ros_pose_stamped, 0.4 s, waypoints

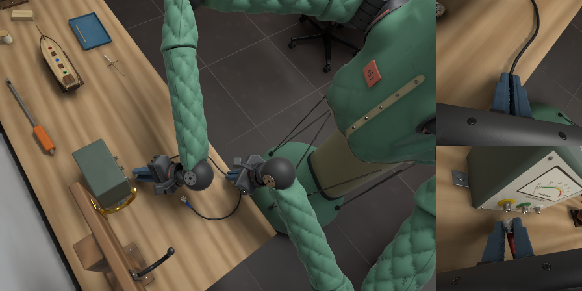R 823 -1 36, 78 -37 -50, 22 -60 77, 14. L 545 67 38, 39 -36 -85, -68 -73 0, 4. Camera 764 326 897, -22 -39 -90, -96 26 12
right_pose: {position: {x: 0.8231, y: -0.0009, z: 0.0361}, orientation: {x: 0.819, y: 0.284, z: 0.356, w: 0.349}}
right_gripper: {position: 0.0138}
left_pose: {position: {x: 0.5454, y: 0.0666, z: 0.0376}, orientation: {x: 0.895, y: -0.351, z: 0.256, w: 0.100}}
left_gripper: {position: 0.0038}

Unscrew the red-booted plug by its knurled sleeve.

right_pose: {position: {x: 0.8151, y: -0.0060, z: 0.0272}, orientation: {x: 0.892, y: 0.239, z: 0.345, w: 0.166}}
right_gripper: {position: 0.0000}
left_pose: {position: {x: 0.5455, y: 0.0669, z: 0.0375}, orientation: {x: 0.896, y: -0.350, z: 0.256, w: 0.101}}
left_gripper: {position: 0.0000}
